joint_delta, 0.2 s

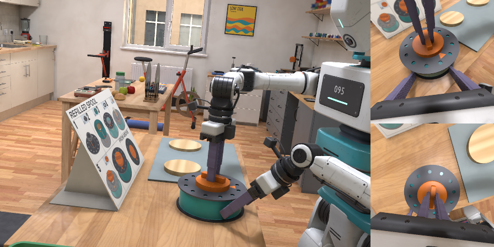R joints 89 6 -88 70 -92 92 107, 508 8 94, 0 -1 -100, -68 -73 0, 15. L joints 38 49 -55 125 -130 61 14, 450 78 33, 41 -50 -76, -77 -64 0, 110. Torso joints 384. Camera 830 999 500, -22 -95 -24, -98 20 9

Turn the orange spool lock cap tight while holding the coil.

R498496502504502498644485 L499492500496489493504499
